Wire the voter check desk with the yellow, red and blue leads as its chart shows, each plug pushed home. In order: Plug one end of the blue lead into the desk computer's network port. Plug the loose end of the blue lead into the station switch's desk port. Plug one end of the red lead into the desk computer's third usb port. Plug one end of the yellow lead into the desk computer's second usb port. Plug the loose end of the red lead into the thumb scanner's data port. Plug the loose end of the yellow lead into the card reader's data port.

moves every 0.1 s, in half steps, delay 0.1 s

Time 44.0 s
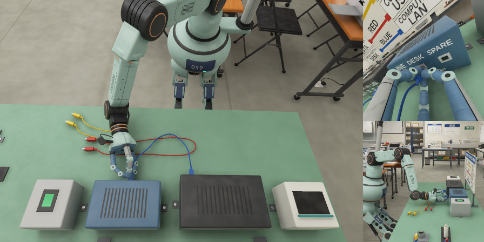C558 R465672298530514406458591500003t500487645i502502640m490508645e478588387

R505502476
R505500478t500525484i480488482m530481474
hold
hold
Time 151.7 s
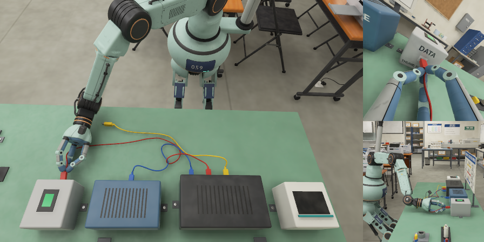C558 R414673303490513401400497509002t500495646i511506647m492504648e465597396

R503500478
R502502480i477487485
R501502477
hold
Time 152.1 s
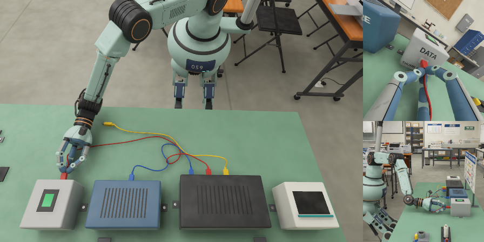C558 R415673302490513401400497509000t500496646i510506646m494503647e465597396

hold
hold
R500502485t500514492i480488488m520490487
R500502494t500512493i482489489m517491488
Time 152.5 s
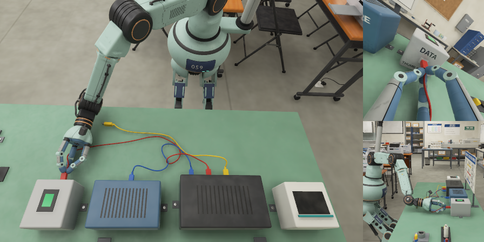C558 R415673302490513401400497509000t500495646i510506646m493502647e465598396

R499502496t500505496i488493493m511495492
R500502494t500493499i500500498m498503497
Rt500484500i508505500m489508499
Rt500483501i509506501m488510500
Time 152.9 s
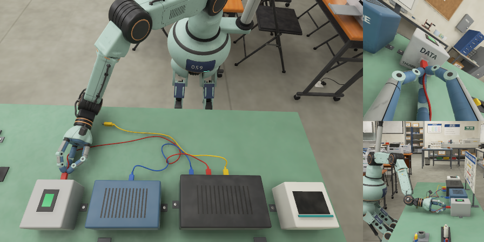C558 R415673302490513401400497509004t500492645i510506645m491503646e465597396

Ri510506502m489509501
Rt500496500i506503501m491507501
Ri502501500m492505501
R499504504t500497500i503501500m489506501
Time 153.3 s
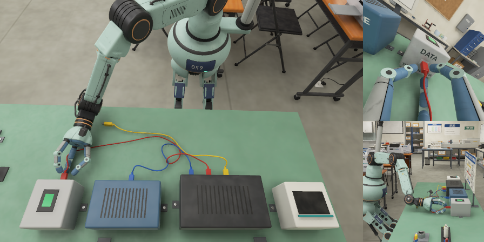C558 R415672301491513401400497509029t500477646i520512646m482512646e465597396

R505500510m489505501
R513496519t500493500i505503500m486506500
R525488527i505503500m486504500
R531480528
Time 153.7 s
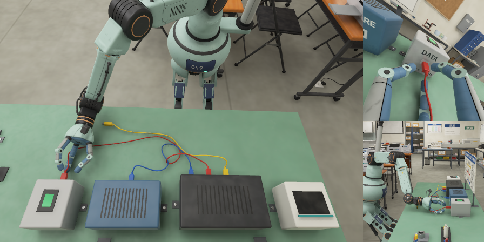C558 R417671304490514401400497509042t500472646i524514646m473518646e466594396

R519484519
R506490506m498500500
Rm501499500
Rm503498500
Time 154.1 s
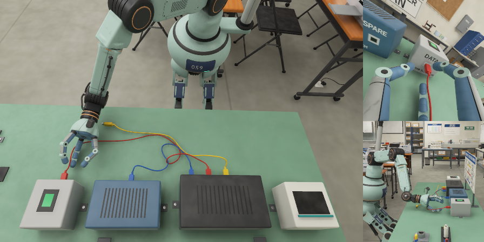C558 R421668307490513401400497509051t500470646i526515646m465519646e467588396

Rm505498500
Rm505498500
R501498502m505498500
R508486507502506499500
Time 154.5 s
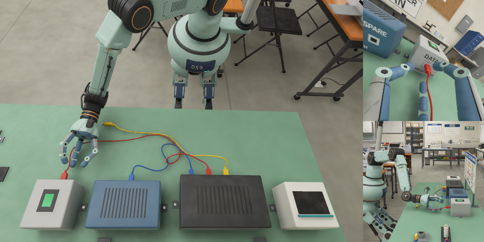C558 R421668307491513401400497509047t500470646i527515646m470516646e467588396

R517470514504514499500m503499500
R526460523508524502500
R534456533513534506500
R536462540518542510500
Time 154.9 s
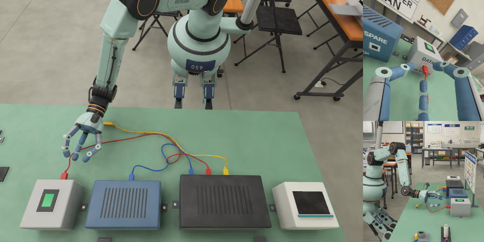C558 R424662311477517404403496522045t500470646i527515646m474515646e472577395

R538470545521550513500t500493500i506503500m494503500
R538482547526550512500t500487500i511506500m489506500
R535490549529550513500
R531496547531548509500
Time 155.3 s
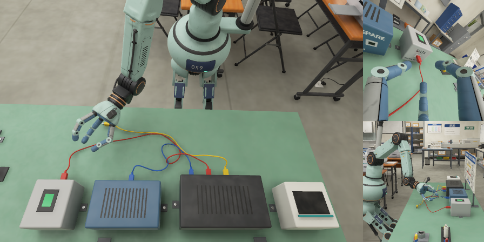C558 R431656322444528422417481552061t500461646i533519647m467519646e488559393

R530500547532546506500
R528506546531546501500
R528510544528546496500
R527514542524544489500
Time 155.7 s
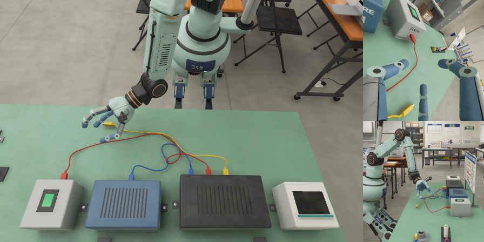C558 R437657333422540452439465571070t500457646i537521646m463521646e502552391

R523518541522544482500
R520526537518544474500
R518534531513544471500
R513538519508536473500
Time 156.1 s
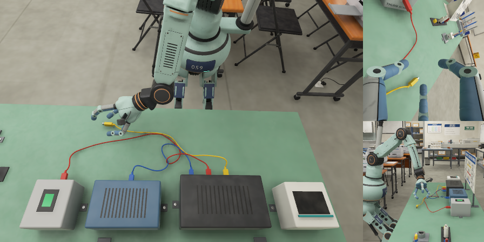C558 R441662343419557485457461582070t500457646i537521646m463521646e509549390

R509540511505526476500
R503526505502514486500
R500510500
R500504500501500498500
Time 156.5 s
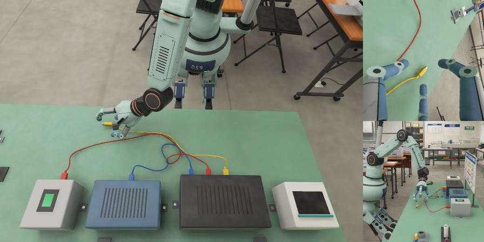C558 R443669345426568499466463587070t500457646i537521646m463521646e508552388

R500502500
hold
hold
hold
R486510517500502500500t500511500i490494500m510494500
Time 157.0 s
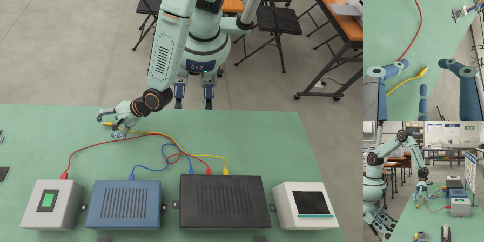C558 R443669345427568499465463586070t500457646i537521646m463521646e508553388

R475520532
R478526531500502500500t500511500i489494500m510494500
R488524519t500511500i489494500m510495500
R495526511t500511500i490495500m510495500
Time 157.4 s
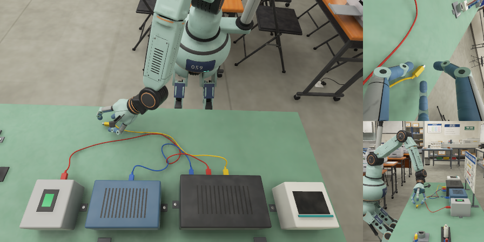C558 R439673351427568501467464587046t500469646i527515647m473515646e505554388

R496526505t500502500i496498499m503498499
R496522501t500503499i495497498m505497498
R498518499t500504500i496498500m503498500
R500512500t500504501i497498501m502499501
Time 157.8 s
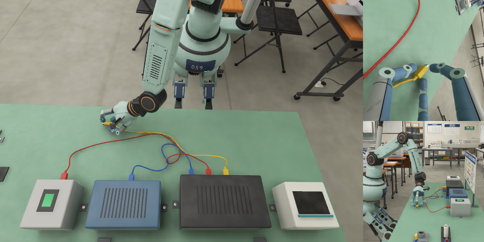C558 R438679352427568501467463587030t500476646i519511646m480511645e503558386

Rt500502501i498499501m502499501
Rt500502501i497498500m503498501
Rt500502501m503498501
R500502500t500500501i498499499m501499499
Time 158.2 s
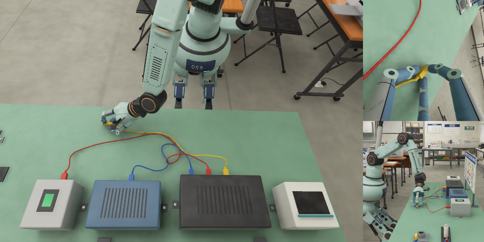C558 R438679352427568500467464587020t500483646i516509647m484510647e503559385

R500502500t500502499i495497498m504497498
Rt500502499i495497498m504497498
R500502500
hold
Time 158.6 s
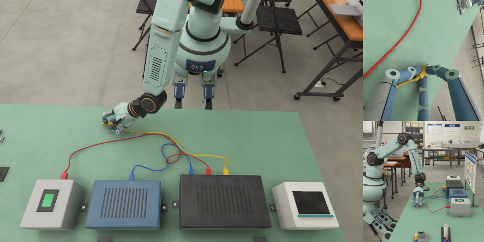C558 R438680352427568501467464587013t500485645i511506645m487508645e503559385

R500502500m501499500
R500504500
hold
hold
hold
R498504499
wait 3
R508478500496496505500
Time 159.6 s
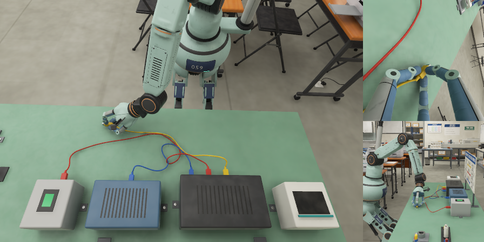C558 R438680351427568501467463587012t500486645i511507645m487508646e503559385

R523452499491492510500
R552438495488484511500t500501500m502499499
R578440491488478513500
R598450488488472511500
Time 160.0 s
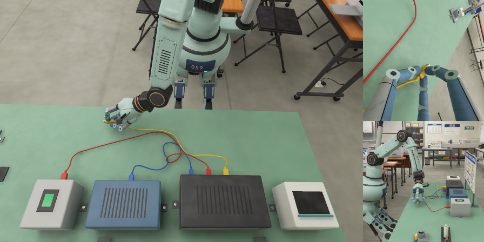C558 R444671351423564492463466587012t500485645i510506644m487508646e508552388

R602466487488470507500t500502499
R605474486486470504500m501498499
R609478487485468502500
R609484487484466497500
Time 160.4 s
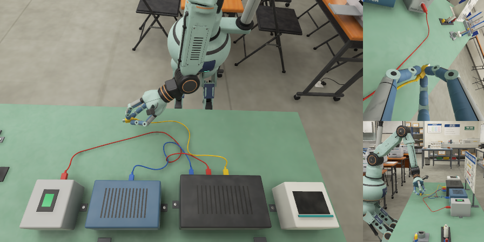C558 R466662348424557469447472580011t500486645i510506644m487508646e521543392

R605486486485468495500i499499500
R607490485484468491500
R609492485483466488500
R607492485481466486500
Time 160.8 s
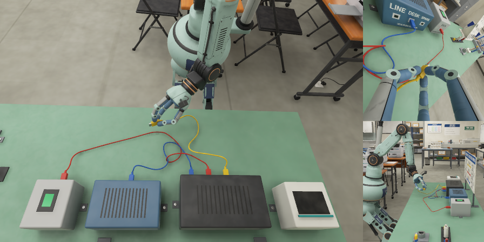C558 R490659344437554445428484567011t500486645i510505644m487508645e531539395

R608492483482468482500
R608496483484470478500
R605498484482470478500
R603498484482470476500
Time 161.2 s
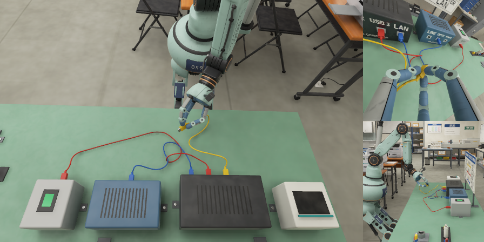C558 R515657341459552425413502549011t500486645i510505644m487508645e538538397

R605498480484470472500
R605500480487472469500
R607502479487472467500
R605502478487474467500
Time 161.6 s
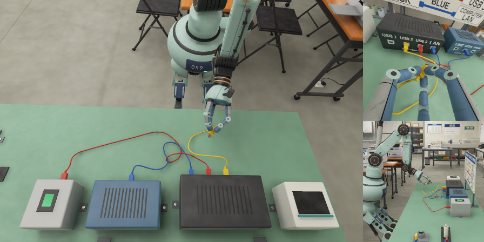C558 R539656337487548413407525528011t500486645i510505644m487508645e543539396

R606504476488474465500
R606508476491472462500
R602508473491472460500
R601510470491474460500
